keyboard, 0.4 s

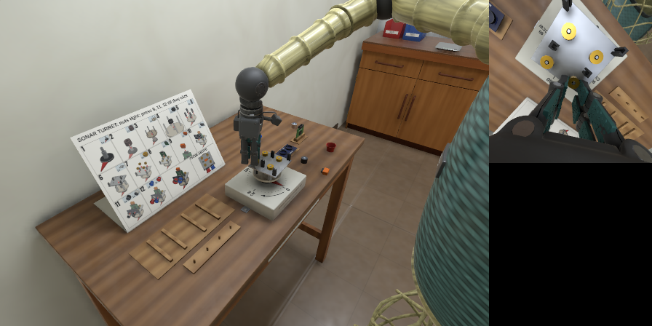R 19 505 718, 0 100 0, -22 0 -97, 19. Base. Camera 648, 0 59 81, 100 0 0

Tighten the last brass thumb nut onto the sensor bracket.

> d1 w2 e5 x19
